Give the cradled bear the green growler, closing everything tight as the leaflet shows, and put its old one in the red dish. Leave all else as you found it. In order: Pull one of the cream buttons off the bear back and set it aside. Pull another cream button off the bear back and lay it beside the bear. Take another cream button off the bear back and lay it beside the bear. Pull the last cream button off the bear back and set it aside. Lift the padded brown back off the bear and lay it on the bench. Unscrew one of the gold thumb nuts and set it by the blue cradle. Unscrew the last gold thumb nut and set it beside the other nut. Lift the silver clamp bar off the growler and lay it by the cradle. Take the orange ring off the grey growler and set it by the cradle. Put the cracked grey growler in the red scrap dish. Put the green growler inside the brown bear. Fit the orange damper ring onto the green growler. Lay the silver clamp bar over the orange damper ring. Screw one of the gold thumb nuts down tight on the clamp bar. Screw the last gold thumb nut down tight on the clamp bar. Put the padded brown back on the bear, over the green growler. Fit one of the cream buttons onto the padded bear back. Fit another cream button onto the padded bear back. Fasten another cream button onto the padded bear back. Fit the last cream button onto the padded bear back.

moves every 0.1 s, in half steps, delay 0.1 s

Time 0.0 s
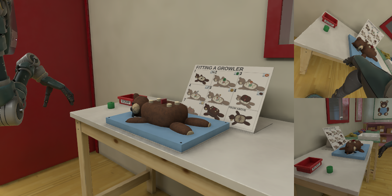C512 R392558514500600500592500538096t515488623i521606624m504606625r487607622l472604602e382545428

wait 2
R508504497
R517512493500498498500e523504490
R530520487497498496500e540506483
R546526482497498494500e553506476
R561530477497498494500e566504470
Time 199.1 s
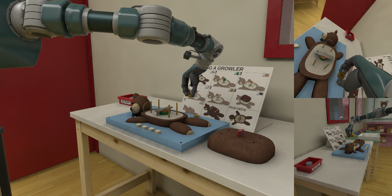C512 R545545497501600501444500583017t515530624i524561625m506562625r490542557l478542551e503481421

R426498495498378502500
R426500495498378502500
R426500495496380503500e495498562
R424500495496380501500e497492549
R426498495496378501500e497492539
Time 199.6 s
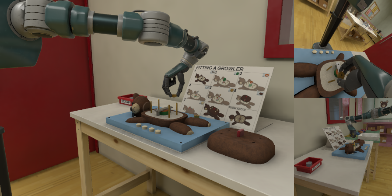C512 R526545496500600501401500490017t515530624i524561625m506562625r490542556l478542551e504482437

R428502495496384501500e497496527
R434506494498392500500e500496520
R450520495498418500500
R471534497498454500500
R487532498498482500500
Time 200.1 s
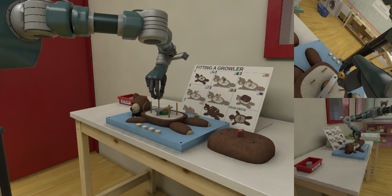C512 R511548496500600501446500416017t515530624i524561625m506562625r490542556l478542551e503481442

hold
hold
R496498499
hold
R498508498500500498500
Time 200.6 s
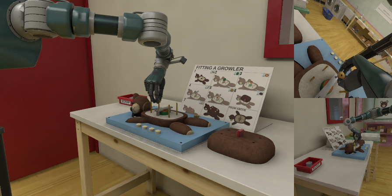C512 R510552495500600500450500413017t515530624i524561625m506562625r490542556l478542551e503482443

R497522496499500496500
R495526497
R496520499
R498514498502500498500
R498514498
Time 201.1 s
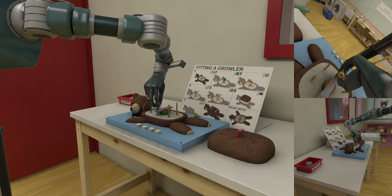C512 R510557495501600499450500413017t515530624i524561625m506562625r490542556l478542551e503484444

R498510498500518500500
R496504501500544500500
R496500499502576500500e502502479
R496498499504602499500
R496498499502616502500t501518494m500492497r500501499
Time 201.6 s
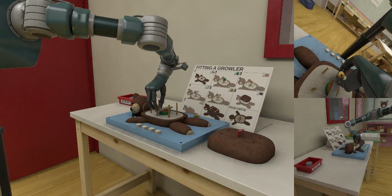C512 R510559495502600500420501440017t515530624i524561625m506561624r490542556l478542551e503486441

R496500499502620502500
R496500499502622500500e498494407
R494498499502622500500
R494500499500622500500
R494500499500622500500t504519494
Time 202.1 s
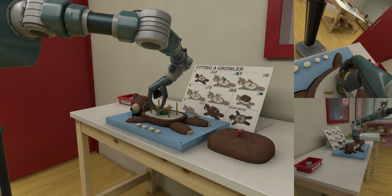C512 R510559495500600500410500543016t513529624i524560625m506561625r490543556l478542551e503485420

R492500499502610498500
R492500499502592498500
R494500499500580498500
R494500499500572498500t506519494
R492500499502564498500
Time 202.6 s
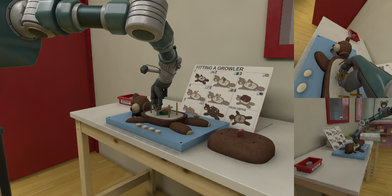C512 R511559495500600499476501597016t513530624i524560625m506562625r490543556l478542551e498479400

R492500499502560498500
R492500499500556500500
R492500499500556498500
R492500499500558498500
R492500499500562498500
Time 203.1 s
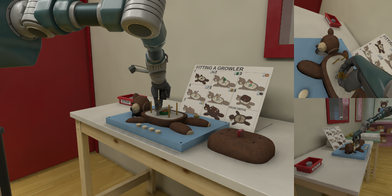C512 R510559495500600500529500596016t513530624i524561625m505562625r490543556l478542551e496477396

R492500499500562498500t507518494
R494500501500568498500
R494500501498588498500e518520546
R494498501498606498500
R494498501499616496500e524532591
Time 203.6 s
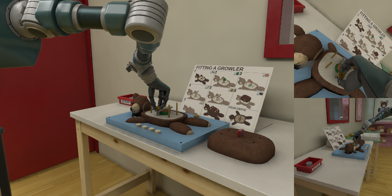C512 R510559495499600500583501556016t516531623i524562625m505562625r490543556l478542551e498480400

R496498501499620496500
R496498503497622496500
R496498503498622498500e506538604
R498496502498622498500t502517495i498489497
R498496502498610498500
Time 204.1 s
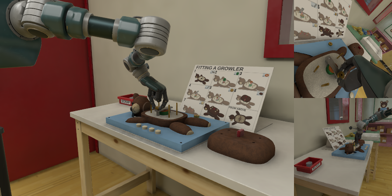C512 R510559495500600501588501452016t517530624i524562625m505562625r490543556l478542551e502489425

R496496501498568498500
R496496501
hold
hold
hold
hold
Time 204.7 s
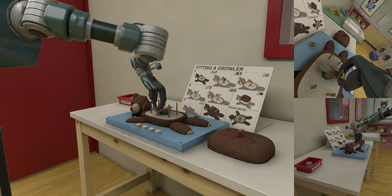C512 R510559495500600500562500421016t516530624i524562626m505562625r490543556l478542551e502493435

R498498500500498500500t501508498i499495499m500496499
R498498500500496500500t500499500i500501500m499500500
R498498500500492500500m500501500
R498498500500486500500t500499500i500502500m500502500
R496498501500470500500t500498500i500502500
R496498499500452500500t500497500i500503500m500503500
